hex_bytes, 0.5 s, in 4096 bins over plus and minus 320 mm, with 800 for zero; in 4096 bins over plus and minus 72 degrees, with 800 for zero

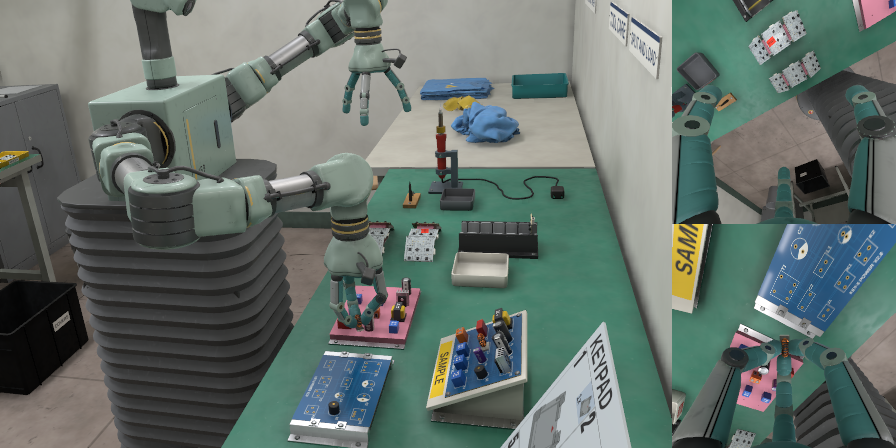R -10 558 982, 0 100 0, -96 0 27, 7, tips 0 -11 147, 11 7 147, -10 6 146. L 56 327 1494, 0 100 0, -26 0 -97, 142, tips 0 82 147, 71 -41 147, -71 -41 147. Base. Camera 637, -3 37 93, 100 8 0

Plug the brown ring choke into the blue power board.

9B87AF8737FE7FCA51FFF8008008008008008008008008007FF8057FF800800800000800800800800800800800800800800800800
